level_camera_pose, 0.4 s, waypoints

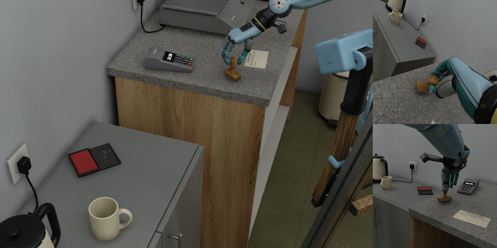R 172 881 1487, -20 98 -6, -94 -21 -27, 24, tips 14 29 124, 21 68 125, 4 68 125, -12 62 122, -27 64 109. Camera 1103, 1 61 79, 100 -1 0
R543720622480598494406479473024t500500500i500500500m500500500r500500500l500500500

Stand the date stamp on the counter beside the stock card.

R543722622480598494406479473026t500499500i500501500m500501500r500501500l500501500
